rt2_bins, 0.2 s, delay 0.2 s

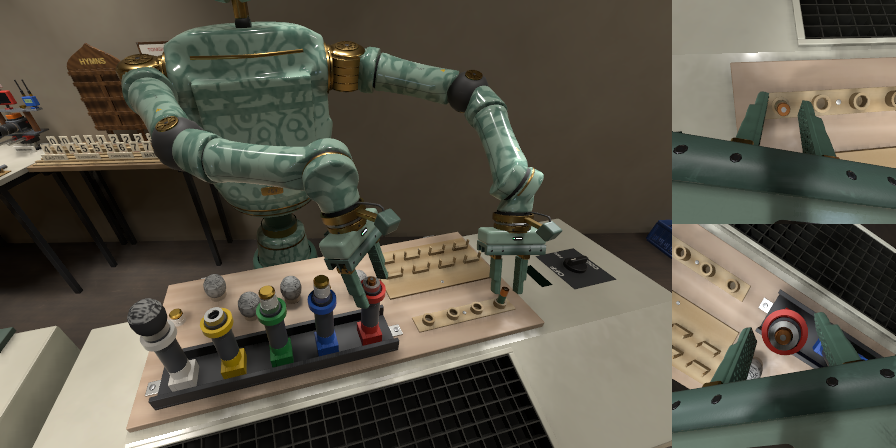R 568 145 142, 26 26 -93, 71 -71 0, 64. L 565 437 53, 41 -11 -91, -26 -97 0, 34. Base. Camera 902 18 523, -80 17 -58, 23 97 -4

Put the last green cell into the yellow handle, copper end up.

0 128 128 128 128 128 128 105 128 128 128 128 128 128 255 128 128 128
